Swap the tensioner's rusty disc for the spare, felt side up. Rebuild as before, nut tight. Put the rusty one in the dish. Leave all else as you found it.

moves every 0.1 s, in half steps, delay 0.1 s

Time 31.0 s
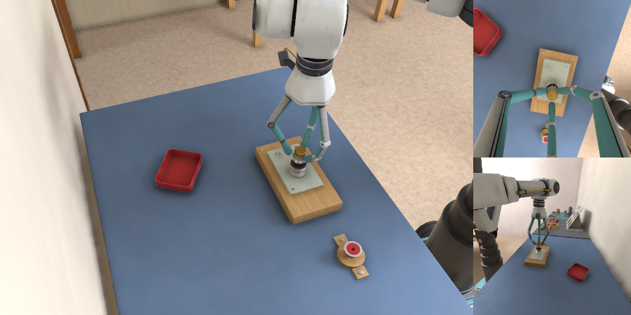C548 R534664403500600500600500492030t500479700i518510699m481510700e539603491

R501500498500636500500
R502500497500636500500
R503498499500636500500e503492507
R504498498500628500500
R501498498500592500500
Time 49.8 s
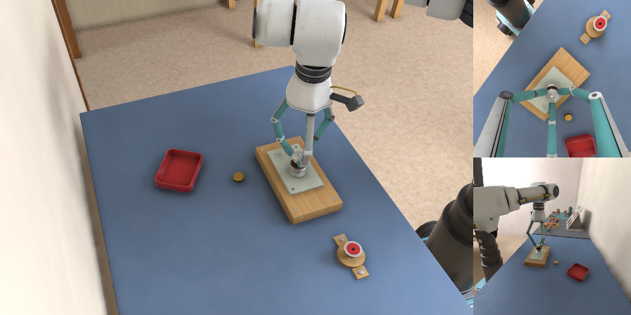C548 R535668404500600500414500449024t500483699i516509699m484509699e538609491

hold
Rt500510497
hold
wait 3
R500498496
hold
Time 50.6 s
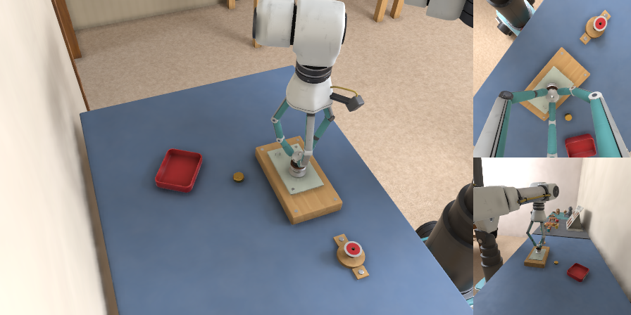C548 R535668404500600500414500449023t500483699i516509699m484510699e538609491

hold
hold
R501488498
R501476498
R501454498
R498442496
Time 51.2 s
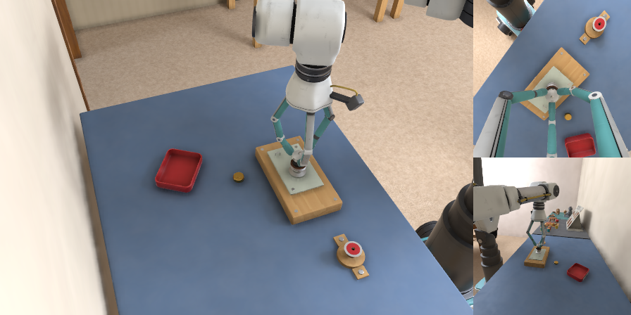C548 R534667404500600500414500449023t500482699i515509699m484509699e538609491

R480446487
R458464476
R435498464
R419526456
R415554454
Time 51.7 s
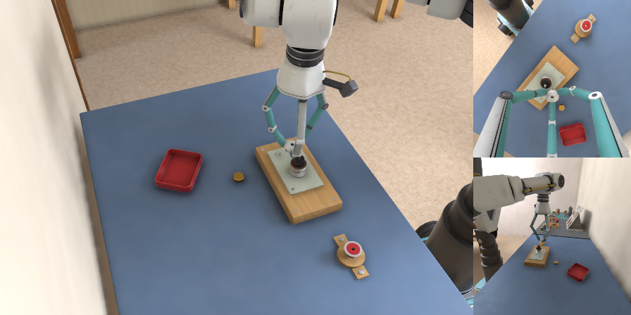C548 R528658400500600499414500449023t500483699i515509699m484509699e536605486

R420572457
R432588465
R446596473501500503500
R465590481
R481574488
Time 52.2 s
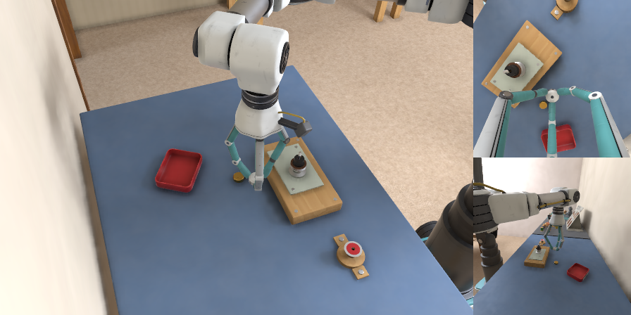C548 R511674392501600500414501449023t500483699i515509699m484509699e533612477

R494550494m513492495
R501532498
R503516499
R504510498
R504506498
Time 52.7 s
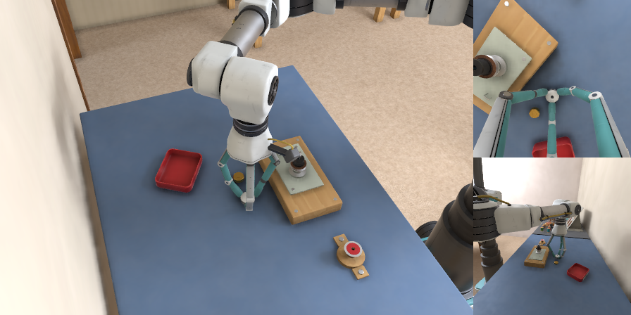C548 R509686391500600500414500449023t500483699i515509699m484509699e533617476

hold
R503500499
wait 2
Rt500505499i494496498m507496498
Rt500501500i499500500m500500501
Rt500499500i501500500m499501500
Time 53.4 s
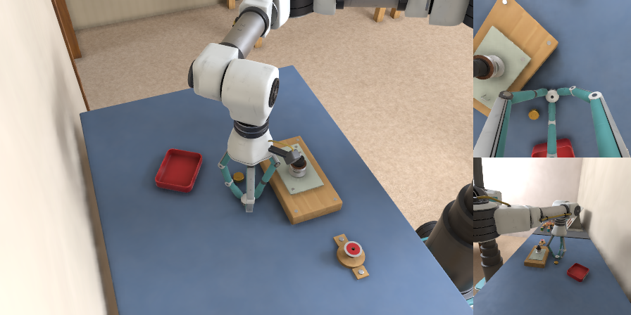C548 R509687391500600500414500449023t500482699i515509699m484509699e533618476

Rt500498500i501501500m498501500
Rt500498500i502501500m498501500
Rt500498500m498501500
Rt500498500i502501500m498501500
Rt500498500i502501500m498501500
R503498499m498501500
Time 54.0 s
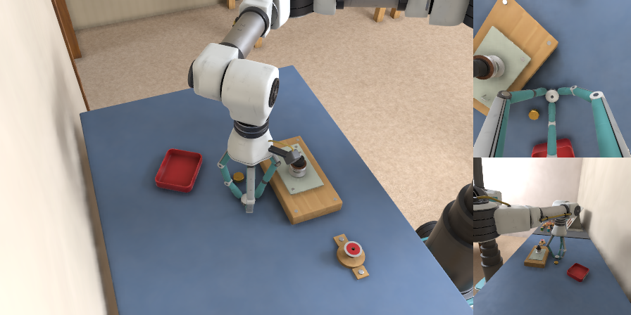C548 R509687391500600500414500449028t500480699i517510699m482510699e534618476

R503494499t500498500i502501500
R503488499m498501501
R501478498m500500501
R503462499
R506442499t500499501i500500501
R512422503i501500501
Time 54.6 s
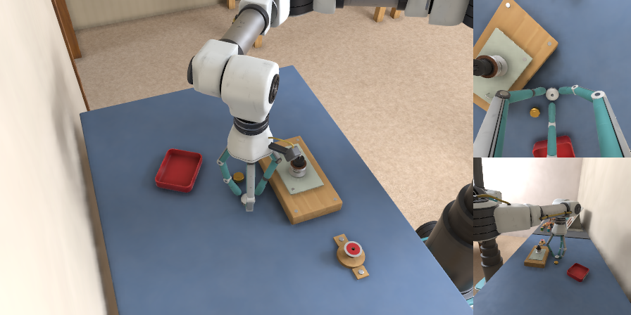C548 R509684391500600500414500449033t500478699i520512699m480511700e533617476

R522404509m500501500e501452513
R537400516
R552400523
R566414530
R578430537
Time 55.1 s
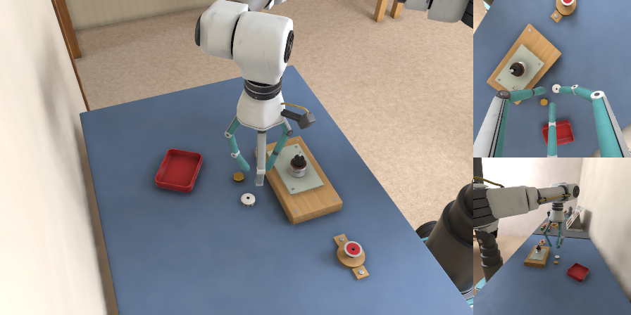C548 R515663394500600500414500449034t500477700i520512700m480512700e534606480

R588462541e521466553
R591498543e523478557
R577530536
R552550523
R524556510
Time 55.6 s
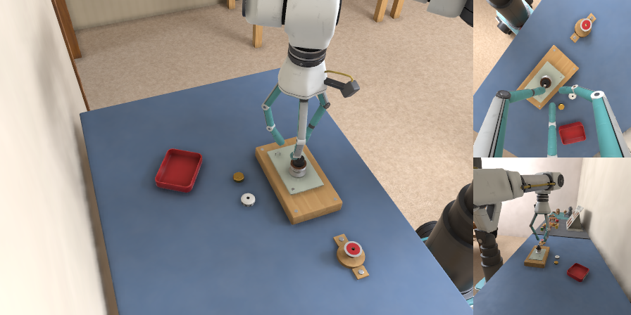C548 R531659402499600500414499448034t500477700i520512700m480512700e538602489

R509550501
R504538498
R504526498
R503518499
R503512499
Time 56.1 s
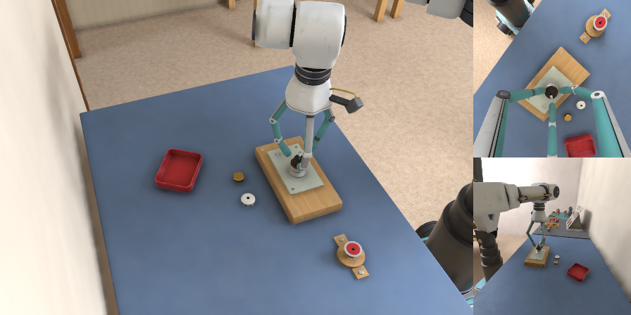C548 R534669403500600500414500449034t500477700i520512700m480512700e538607491

hold
hold
hold
Rt500503500i497499500m502498500
Rt500506500i496498500m504497500
Ri496498500m504497500
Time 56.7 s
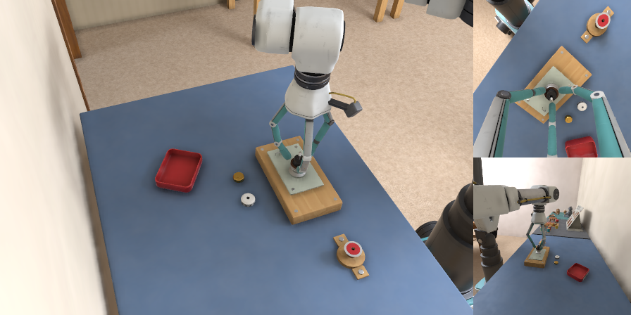C548 R534671403500600500414500449031t500478700i519511700m481511700e538608491

Rt500506500i496497500m504498500
Rt500506500i496497500m504498500
Rt500506500i496497500m504498500
Rt500500499i496498500m504497500
Ri495498500m500499500
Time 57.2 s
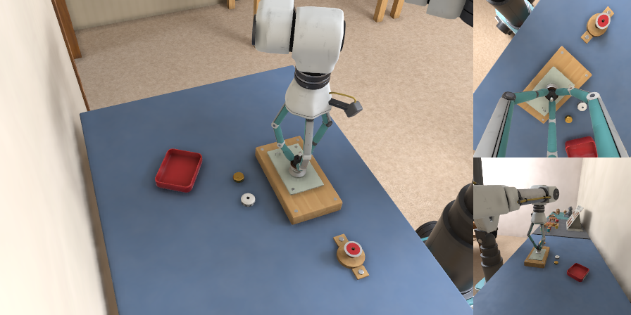C548 R534671403500600500414500449018t500485701i513507700m486508700e538608491

Rt500506498i496498498m505497498
Rt500512497i492495496m510495496
Rt500512497i492495496m511495496
Ri491495497
Rt500511497i489494496m511493496
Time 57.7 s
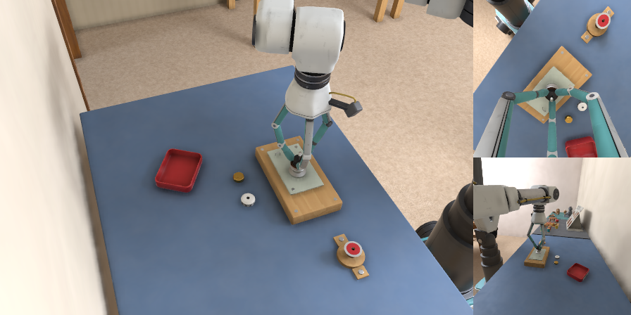C548 R534671403500600500414500449016t500486700i512507699m488508699e538608491

Rt500512496i488493495m512492495
Rt500513496i487492495m514491495
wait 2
R501490498
R501482498
R501466498
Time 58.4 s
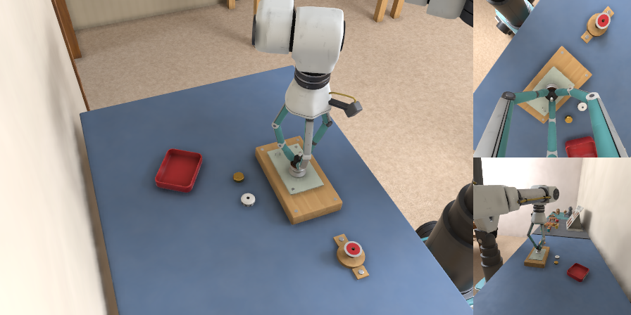C548 R534671403500600500414500449015t500486700i512507699m488507699e538608491

R501454498
R502444497
R500438496
R490446482
R477462465e488478467
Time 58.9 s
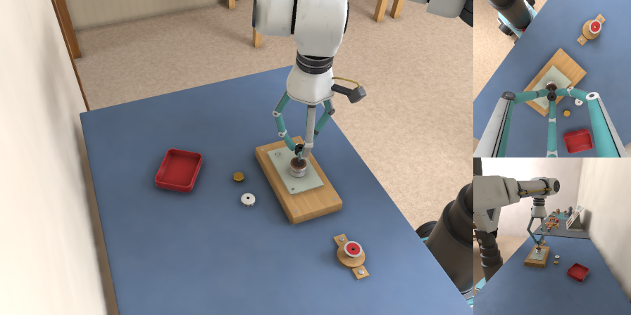C548 R534662403500600500414500449015t500486699i512507699m488507700e538604490

R461486442e481488448
R449510426e477496434
R445530421e477514431
R445544421e480520431
R448558428
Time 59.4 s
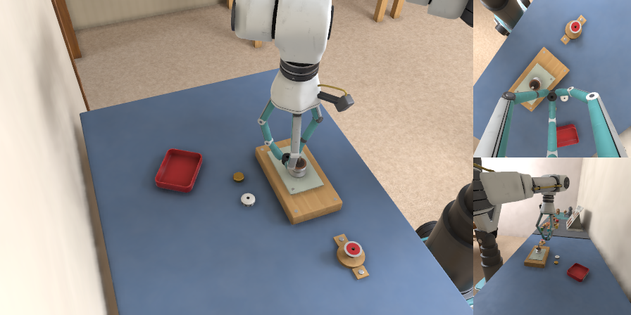C548 R525659392500600500414501449015t500486699i512507699m488508700e534601478

R453566435i487491495m514490494
R462578443
R469584455
R480580468
R490566482
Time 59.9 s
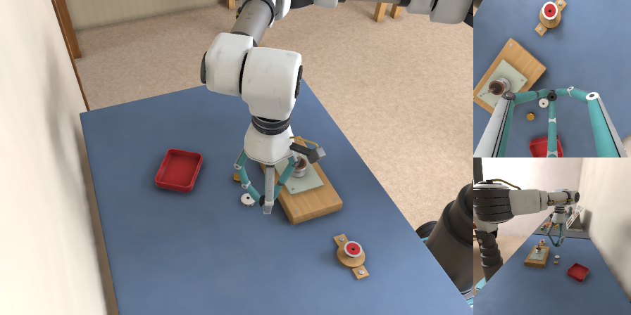C548 R515675378501600501414501449015t500486699i512507699m488508700e531608465

R498544492
R501530498
R501516498
R503510499
R503504499
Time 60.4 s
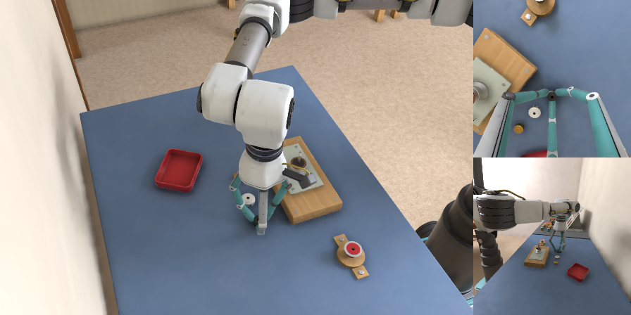C548 R514685376500600500414500449015t500486699i512507699m488507700e531613463

R503502499
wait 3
Rt500506498i493495497m507495497
Rt500501500i500500501m500500501
Rt500499500i501500500m499500500
Rt500498500i501501500m499501500
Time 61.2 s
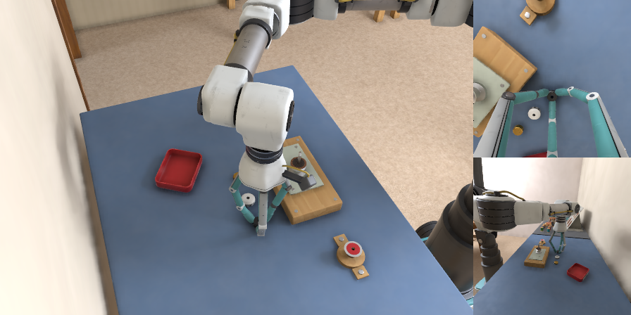C548 R514686376500600500414500449018t500485700i513508700m487508700e531614463

Ri502501499m498501499
Rt500498500i502501500
Rt500492500i507504500m493504500
Rt500488500i510506500m490505500
hold
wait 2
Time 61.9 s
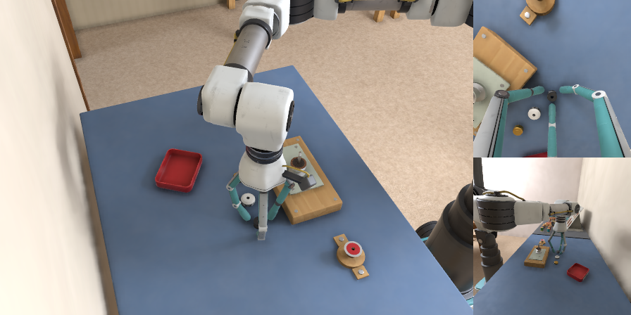C548 R514686376500600500414500449042t500472700i523513699m477514700e531614463

hold
R503490499
R503480499
R503460499
R504438500
R507414507
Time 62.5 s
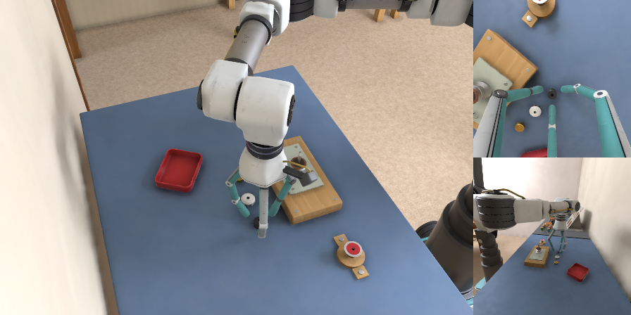C548 R514682376500600500414500449044t500471700i525514699m475514700e531612463

R515392514
R524382526
R534382540
R543396555
R555414570
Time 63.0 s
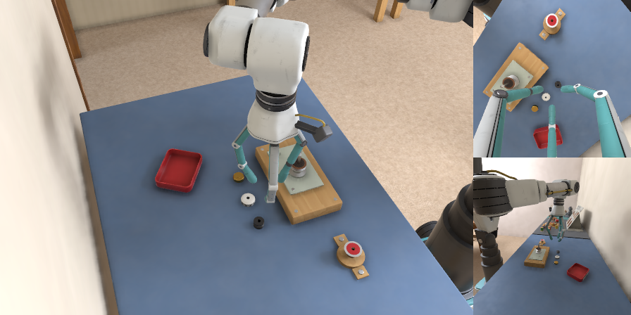C548 R518660381500600500414500449044t500471700i525514699m475514700e532602467

R565446581
R570486588e525500591
R566532583e527520590
R553572566e525534577
R537590542
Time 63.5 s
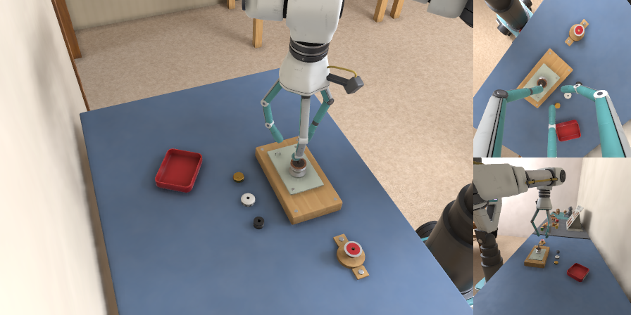C548 R532657400499600500414499449044t500471700i525514699m475514700e537601487

R521588523
R511570509
R504550500
R504532498
R502520497
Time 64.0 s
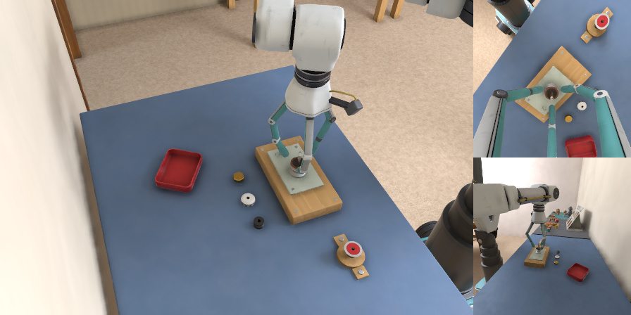C548 R534671403500600500414500449044t500471700i525514699m475514700e538607491

R501512498
R501506498
hold
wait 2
R503498499t500506500i496498500m504498500
hold
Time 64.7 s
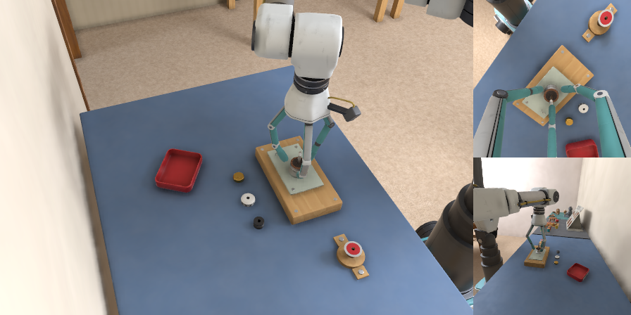C548 R534674403500600500414500449044t500471700i525514699m475514700e539609491

Rt500505500i496498500m504498500
Rt500506500i496498500m504497500
Ri496498500m504497500
Rt500501500i496498500m504497500
Ri496498500m501500500
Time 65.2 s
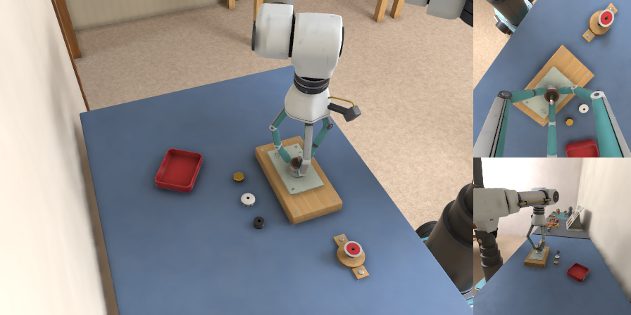C548 R534674403500600500414500449030t500478700i518511700m481510700e539609491

Rt500505498i497498499m504498498
Rt500511497i493495497m509495497
Rt500511497i492495497m510494497
Ri491495497
hold
hold
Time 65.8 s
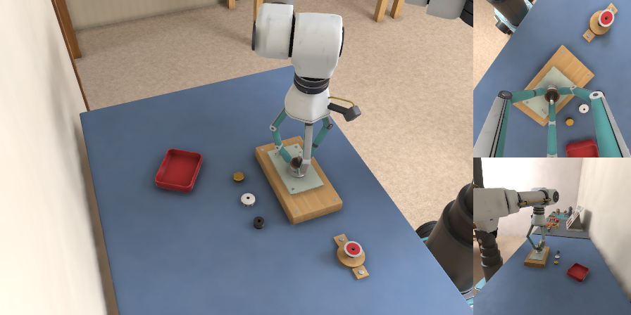C548 R534674404500600500414500449028t500480699i517510699m482510699e539609491

R502490497
R502480497
R502462497
R501448498i491494497m510494497
R501434498t500511497i490493496m512493496
R498432499500502500500t500512497i488493496m513492496
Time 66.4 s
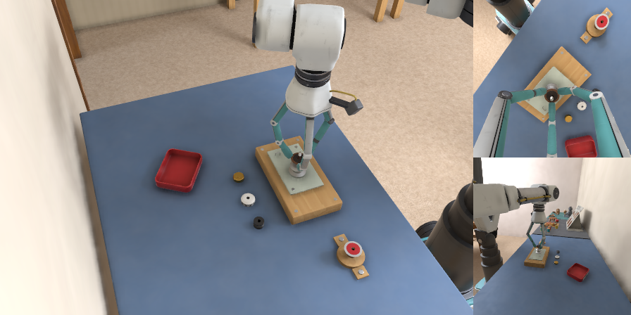C548 R534669403500600500414500449028t500480699i517510699m482510699e538607491

R479440499500512500500t500513496i487492495m513491495
R456456503500522500500
R426474506500528500500m514491495
R406488507502530501500t500511497
R395498510502532501500e497496493
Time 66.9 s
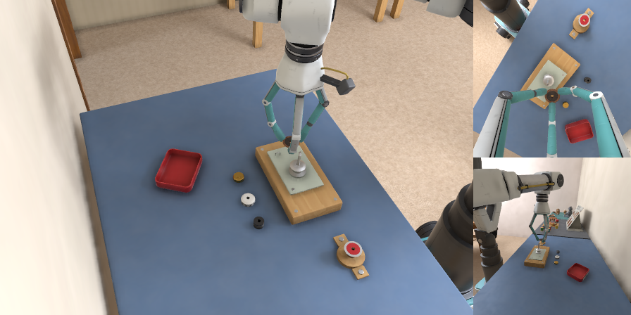C548 R525657404500600500409500460027t500481699i517510699m482510699e538602490

R392506510502532501500e497496493
R390510509499532502500
R390514509499532502500
R391518508501532503500
R393524509501532503500
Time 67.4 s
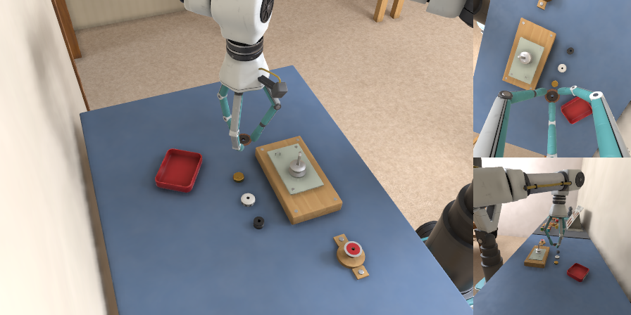C548 R504659406501600500402501480027t500481699i517510699m482510699e537602487

R395528510501530503500
R398532509501530503500
R400542509501530503500
R409548507501532503500
R430554506501532503500
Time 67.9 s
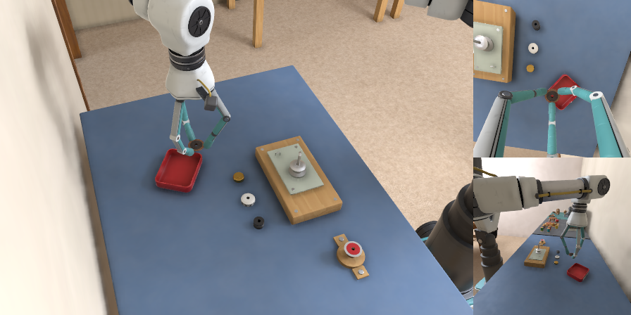C548 R478667408501600500400501506027t500481699i517510699m482510699e533605476

R455552505501530503500
R480540502499520502500
R494524499
R501510498499504502500
hold
